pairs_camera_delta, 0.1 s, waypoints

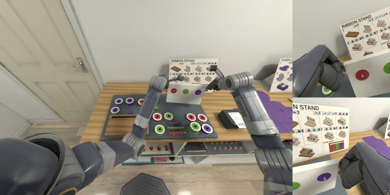R 394 -59 633, -23 40 89, 69 -58 44, 0, tips 21 44 80, 17 50 125, 6 43 75, -10 40 66, -22 38 60. L 142 -83 661, 38 40 83, 3 90 -44, 0, tips 21 -44 80, 18 -45 123, 6 -44 74, -10 -40 66, -22 -39 60. Base. Head 14 45. Camera 628, 0 -70 -71

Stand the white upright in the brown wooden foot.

R: position x=-11 y=-2 z=+2 rotation rx=+0.2 ry=-1.4 rz=-0.8 thumb thumb_x=+1 thumb_y=+1 thumb_z=+1 index index_x=+3 index_y=-17 index_z=-7 middle middle_x=+0 middle_y=+0 middle_z=+0 ring ring_x=+0 ring_y=+0 ring_z=+0 little little_x=+0 little_y=+0 little_z=+0 | L: position x=+10 y=+2 z=-4 rotation rx=+0.7 ry=+1.3 rz=+0.3 thumb thumb_x=+0 thumb_y=-1 thumb_z=+0 index index_x=+1 index_y=+5 index_z=-2 middle middle_x=+0 middle_y=+0 middle_z=+0 ring ring_x=+0 ring_y=+0 ring_z=+0 little little_x=+0 little_y=+0 little_z=+0 | base forward=-4 left=+4 turn_left=+0.0 | head pan=-0.5 tilt=+0.1
